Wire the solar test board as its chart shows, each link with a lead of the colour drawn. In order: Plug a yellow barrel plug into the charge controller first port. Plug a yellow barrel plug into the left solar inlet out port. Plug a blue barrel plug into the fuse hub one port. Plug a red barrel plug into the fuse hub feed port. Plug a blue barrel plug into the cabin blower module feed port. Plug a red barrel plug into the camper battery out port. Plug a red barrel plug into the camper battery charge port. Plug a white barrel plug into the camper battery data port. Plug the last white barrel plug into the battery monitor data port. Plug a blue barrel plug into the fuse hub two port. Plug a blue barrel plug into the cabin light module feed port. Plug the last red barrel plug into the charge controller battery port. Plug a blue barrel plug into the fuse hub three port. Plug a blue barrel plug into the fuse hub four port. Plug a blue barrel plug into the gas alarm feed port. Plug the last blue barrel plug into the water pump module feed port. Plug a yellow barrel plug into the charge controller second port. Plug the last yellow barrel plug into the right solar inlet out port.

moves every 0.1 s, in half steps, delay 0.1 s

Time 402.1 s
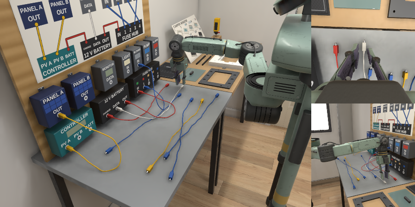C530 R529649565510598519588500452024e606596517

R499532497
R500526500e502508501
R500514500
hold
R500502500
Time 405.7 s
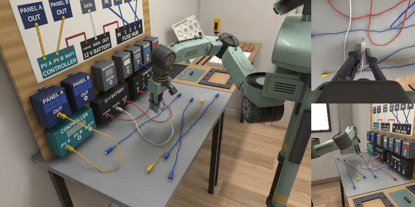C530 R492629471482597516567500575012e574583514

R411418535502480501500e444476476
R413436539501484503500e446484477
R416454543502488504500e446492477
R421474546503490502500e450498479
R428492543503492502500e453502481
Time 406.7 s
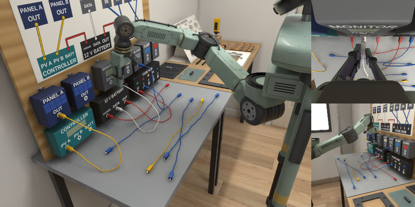C530 R455608489478597512550500587012e550579505

hold
hold
R495500501
R490500505
R487500506
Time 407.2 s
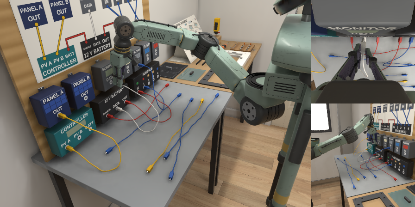C530 R455608489478597512550500587012e550579505

R486500508
R486500508
R485502510
R482502510
R482502510
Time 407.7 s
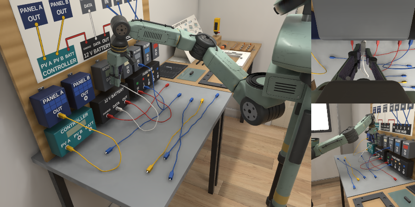C530 R452608490479597512550500587012e547579503

hold
hold
R496502502
R503502499502500504500
R504502498
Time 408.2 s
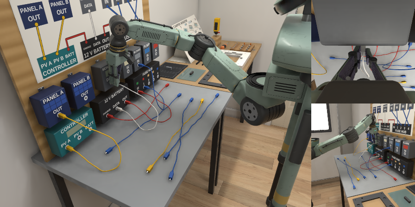C530 R451608491479597512550500587012e546580503

hold
R503500499
hold
R503500499498500499512
hold
hold
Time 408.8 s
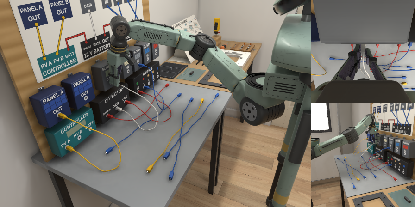C530 R451608491478597512549500587012e547580503

hold
R501498498
R515488490e512486500
R532478482500502500500e524478503
R549468476500504500500
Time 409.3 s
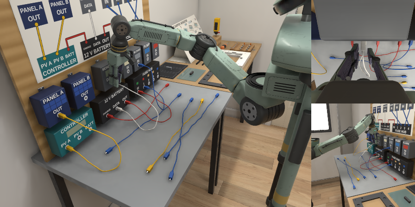C530 R452607490478597512549500587024e548579503

R562468470500508500500
R587476468500522500500e559476515
R613486468499534497500e577472516
R627494467499542497500e585474514
R632502467497546498500e590478510
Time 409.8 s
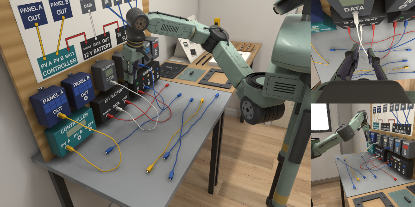C530 R470601483479597515560500580024e563572507

R633510480497550498500e595482508
R630520497498554496500e599488506
R612542535498554496500e599508510
R589562570497552498500e595528513
R573574593497552498500e591538513
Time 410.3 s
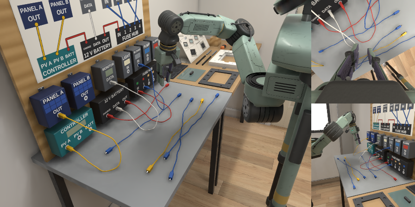C530 R507605480489597523591500542024e589569509

R562576598497550498500e579538508
R558576598498546499500e572538504
R557576600498546499500e564538501
R554574600498546499500e557536499
R547570603500548500500
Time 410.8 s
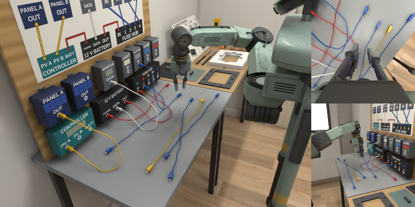C530 R524626506500597522600500497024e612580511

R518558609500550500500
R487544614500552500500
R461536603501546498500
R452532576503534499500e433508518
R465532542503520502500e456506511
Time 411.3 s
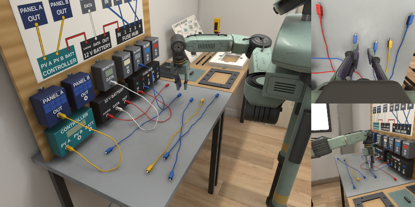C530 R528639532510598518590499456024e610588514

R485532514503508502500
R496520502
hold
hold
hold
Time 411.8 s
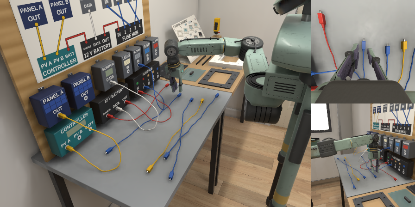C530 R522647540512598518584500445024e605590516

hold
R500514500500502500500
R500526500
R500534500500502500500
R500532500
R500526500
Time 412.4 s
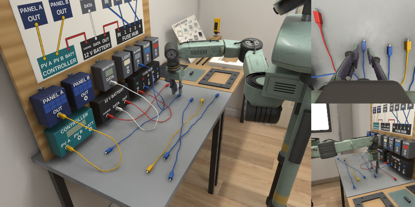C530 R522651540512598518583500444024e605592517

R500518500
R500510500
hold
hold
R500502500500500500476
hold
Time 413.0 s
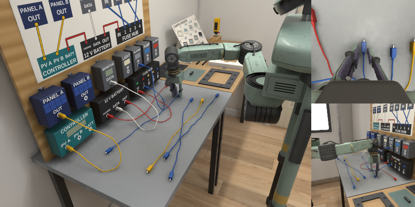C530 R522655540512598518583500444024e605595517

hold
hold
hold
hold
hold
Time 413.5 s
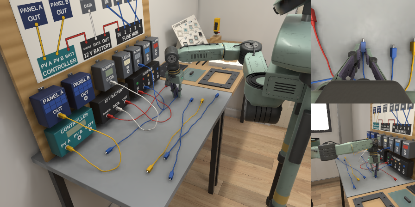C530 R522655540512598518583500444012e605595517

hold
hold
hold
R504478498500496500500
R512460491500488500500
R536462479500470500500e547478484
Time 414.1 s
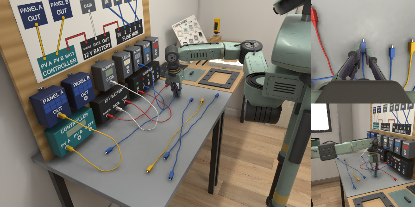C530 R523652540512598519584500446012e605594517

R556480469500454500500e574488477
R566492460501444498500e592500471
R566500456499440497500e591512469
R550502456499440497500e576518471
R529500456500440500500e555516475
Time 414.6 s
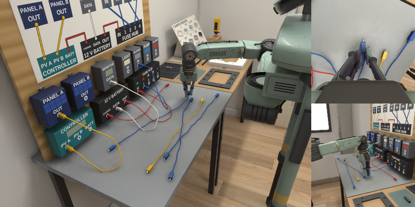C530 R538649530502597523599500490012e625592511

R491496476500440500500
R457490505498440499500
R429484537500440500500
R413480560502442501500e436510532
R404478570502440501500e425504532
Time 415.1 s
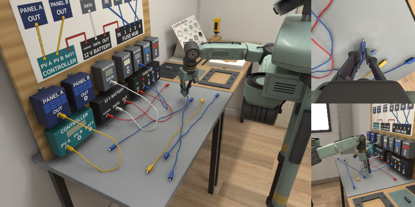C530 R529646531489597521590500544012e627597510

R406480572502442501500e420504529
R408486568503448502500e419512526
R410494565503456502500e417514522
R414504561503466502500e418510516
R429510553503476502500
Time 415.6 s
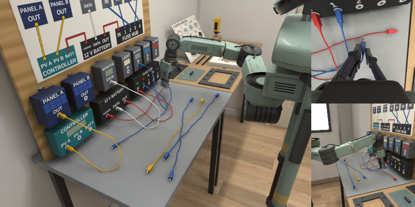C530 R504642549481597513559501581012e605599518

R446508540503484502500
R463506527503490502500
R482502515
R495500504
hold
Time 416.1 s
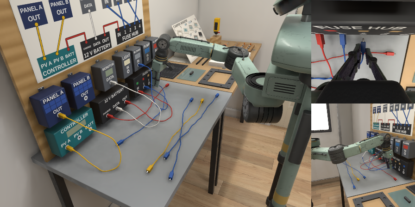C530 R494644557478597513549500587012e591601520

hold
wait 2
R493500503
R488500504
R485502505
R486502508
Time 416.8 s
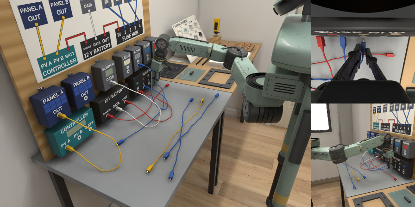C530 R492644557478597513550500587012e590602520

R486500508
R485500510
R483500509
R483502509
R486502508
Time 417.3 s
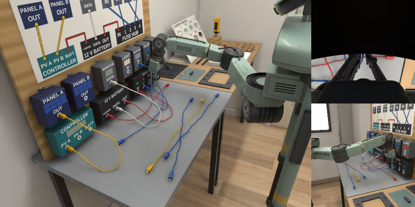C530 R490644559479597512550500587012e585602520

R492502505
R497502501
R503500499
R504500498e512494500
hold
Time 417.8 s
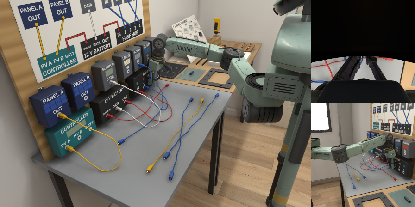C530 R489644559478597513549500587012e586602520

hold
hold
R503500499498500499512
hold
hold
R501500498
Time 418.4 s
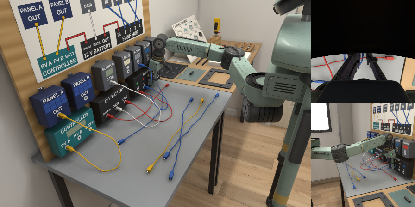C530 R490644559478597512550500587017e586601520

hold
hold
R508494495
R522484487
R536470479500498500500
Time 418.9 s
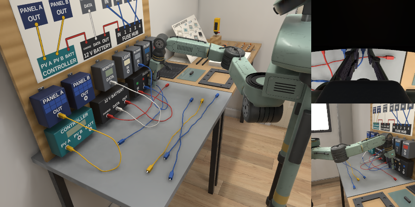C530 R490644558478597512550500587024e587601520

R547458472500496500500
R550440463500490500500e552470492
R547416453500482500500e545456487
R542396446498476499500e534454486
R540386442498472499500e523454486
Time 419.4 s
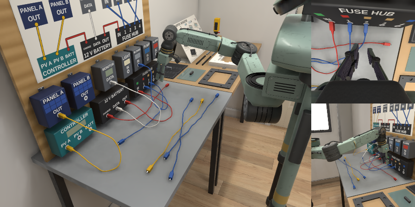C530 R502630549477597512543499590024e600594518

R534384436498470499500e516454484
R526390429499468497500e505452484
R502406415498466496500e488454486
R473434397497466498500e465464493
R445462385498464499500e445476497
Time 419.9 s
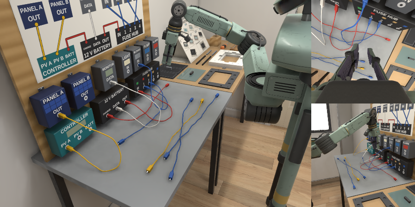C530 R509601531476597505517499599024e604582514

R427486384499466497500e433482499
R423498388499470497500e424488498
R420500384498470499500e417486494
R423500388500472500500e416488489
R423500388499470502500e412488484
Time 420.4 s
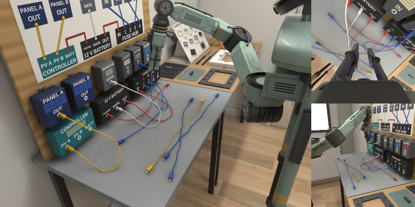C530 R491596500477597497486500599024e585577513

R423500388497470501500e406488478
R423500391498472499500e405488471
R427514393500470500500e406498469
R429538397499466502500e413514473
R440570413499466502500e428534484
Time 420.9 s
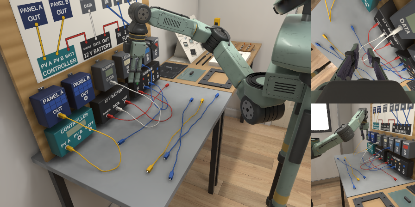C530 R471597470480598491460500591024e560574506

R460600439500468500500e451554501
R475620459500468500500e468564511
R482630468499470502500e477570514
R485626475499474502500e485568514
R489616479500478500500
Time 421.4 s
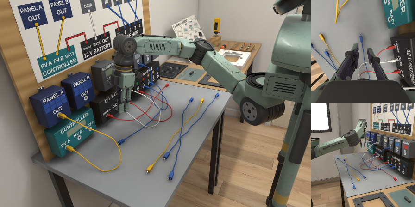C530 R460624454484598486434500575024e546587506

R495592485500484500500
R499560495
R500532500
hold
hold
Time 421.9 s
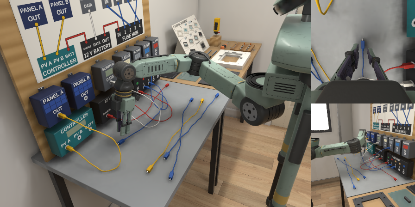C530 R458645450486598484426500567024e543600507

hold
hold
R500514500500498500500e502500501
R501530498
R501536498500498500500
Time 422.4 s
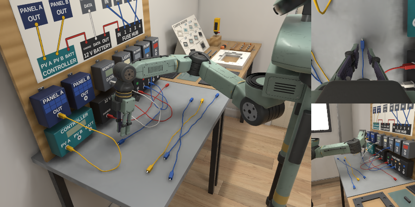C530 R458647451486598484425500567024e543600507

R502534501
R502528501
R500524500
hold
R501504498
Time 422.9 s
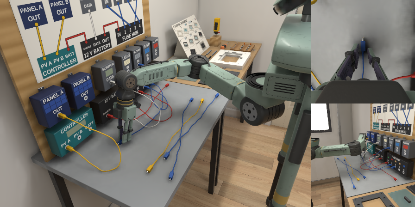C530 R458655450486598484425500566024e543604508

hold
R500502500500500500476
hold
hold
hold
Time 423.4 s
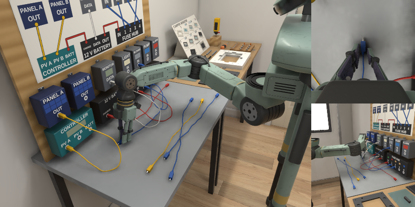C530 R458655450486598484425500566018e543604508

hold
hold
hold
hold
R505480499500502500500
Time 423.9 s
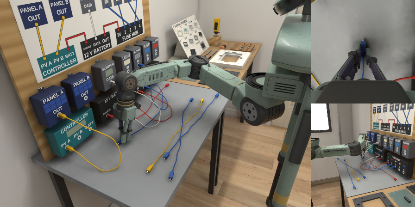C530 R458655450486598484425500566012e543604508

R518462497500506500500e514472504
R558464493500518500500e542468519
R598478489499530502500e572476532
R621490489499536502500e590480536
R628498493498538499500e595478529
